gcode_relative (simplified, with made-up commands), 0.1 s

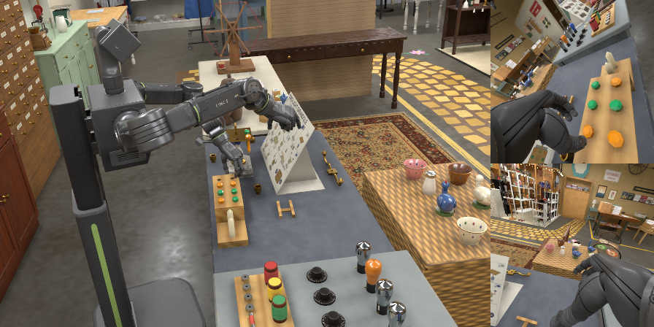R 501 -360 398, 21 44 -87, 90 -44 0, 53, tips 12 -5 104, 12 84 105, 5 37 62, -8 34 55, -18 33 50. L 400 -101 136, 0 0 -100, -51 86 0, 33, tips 13 -17 104, 20 -62 105, 5 -62 106, -8 -34 55, -18 -32 50. Base. Camera -21 -1568 961, 27 84 -46, 94 -34 -7

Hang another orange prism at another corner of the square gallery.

T1 G91 G1 X0.0 Y0.0 Z0.0 A0.0 B0.0 C0.0 S52.7
T2 G91 G1 X-0.5 Y-0.5 Z-10.3
